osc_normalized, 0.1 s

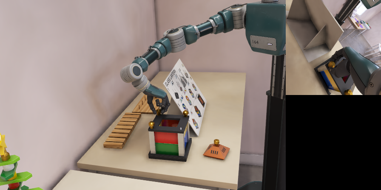R 580 -140 161, 0 0 -100, -95 32 0, 17, tips 15 32 124, 24 64 126, 6 63 125, -9 40 61, -21 40 55. Base. Camera 1222 891 714, -45 -81 -36, -85 51 -9

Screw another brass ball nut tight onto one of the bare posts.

[0.001, -0.002, 0.000, 0.005, -0.001, -0.310, 0.97, 0.000, 0.000, 0.000, 0.000, 0.000, 0.000, 0.000, 0.000, 0.000, 0.000, 0.000, 0.000, -0.002, 0.001, -0.010, 0.000, 0.000, 0.000]
